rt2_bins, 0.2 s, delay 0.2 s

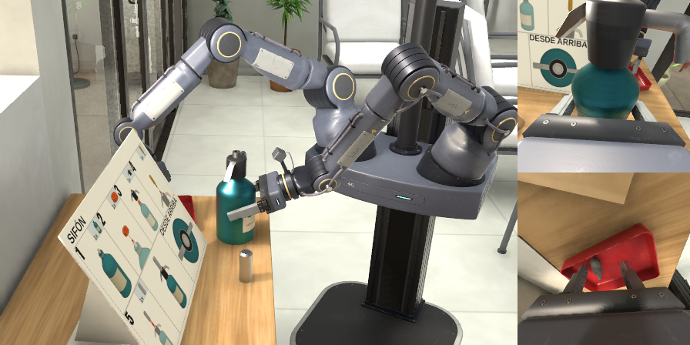R 467 -447 20, -9 40 -91, -97 -22 0, 62. L 442 -274 83, 47 -80 -38, -86 -50 0, 89. Base. Camera 1546 359 773, -80 -41 -43, -47 88 3

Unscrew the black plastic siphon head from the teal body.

0 128 128 132 128 128 128 112 128 128 128 128 128 128 74 128 128 128
